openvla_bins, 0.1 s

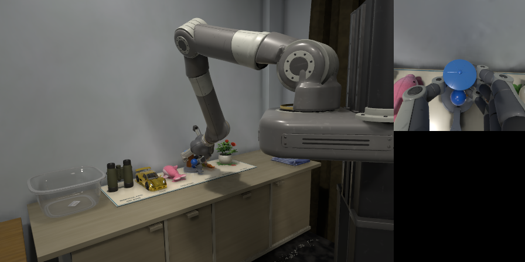R -28 132 1348, -42 50 75, 83 -13 55, 35, tips 0 -30 176, 30 23 178, 0 28 179, -30 22 178. Base. Camera 421, -4 -98 -17

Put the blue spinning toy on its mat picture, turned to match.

128 128 128 128 128 128 77 128 124 128 128 132 128 128 132 128 128 133 128 128 128 128
